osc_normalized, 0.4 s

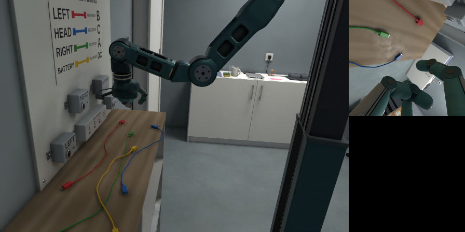R 534 22 142, 7 -70 -71, 7 -70 71, 40, tips 0 30 107, 24 14 153, -24 14 153. Base. Camera 128 901 455, 25 -91 -35, -96 -28 6

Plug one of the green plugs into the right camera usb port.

[0.002, -0.001, -0.206, 0.000, 0.000, 0.000, 0.46, 0.000, 0.000, 0.000, 0.000, 0.000, 0.000, 0.000, 0.000, 0.000, 0.000, 0.000, 0.000]
